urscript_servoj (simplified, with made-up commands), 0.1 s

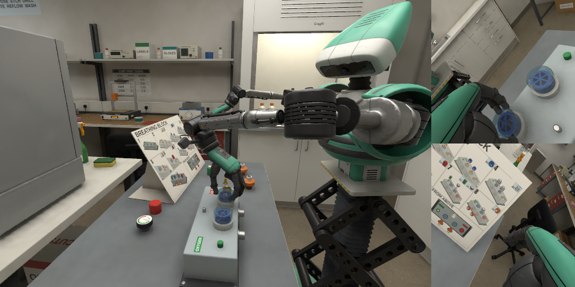R joints 99 74 -87 105 -107 65 -146, 544 -337 194, 0 0 -100, 100 0 0, 96, tips 15 -12 123, 21 106 124, 4 106 125, -13 107 122, -28 104 102. L joints 105 33 -110 76 116 -112 -157, 465 214 115, 0 -2 -100, 95 -33 0, 44, tips 16 -16 125, 25 -75 126, 7 -76 126, -10 -43 56, -22 -42 51. Torso joints 271. Base. Camera 433 799 438, 10 -95 -28, -99 -11 1
right: servoj([1.7340, 1.2971, -1.5103, 1.8345, -1.8689, 1.1370, -2.5431])
right: rq_move(0)
right: set_thumb([0.015, -0.012, 0.123])
right: set_index([0.021, 0.106, 0.124])
right: set_middle([0.004, 0.106, 0.125])
right: set_ring([-0.013, 0.107, 0.122])
right: set_little([-0.028, 0.104, 0.102])
left: servoj([1.8376, 0.5763, -1.9224, 1.3346, 2.0268, -1.9478, -2.7456])
left: rq_move(137)
left: set_thumb([0.016, -0.016, 0.125])
left: set_index([0.025, -0.075, 0.126])
left: set_middle([0.007, -0.076, 0.126])
left: set_ring([-0.010, -0.043, 0.056])
left: set_little([-0.022, -0.042, 0.051])
set_torso([0.271])
set_base([0.000, 0.000, 0.0000])

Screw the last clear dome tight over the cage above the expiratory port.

right: servoj([1.7333, 1.2950, -1.5109, 1.8332, -1.8700, 1.1370, -2.5421])
left: servoj([1.8049, 0.6327, -1.8824, 1.2845, 2.1553, -1.8808, -2.4535])
left: rq_move(132)
left: set_thumb([0.016, -0.015, 0.125])
left: set_index([0.024, -0.077, 0.126])
left: set_middle([0.007, -0.077, 0.126])
left: set_little([-0.021, -0.041, 0.051])
set_base([0.000, 0.000, 0.0003])
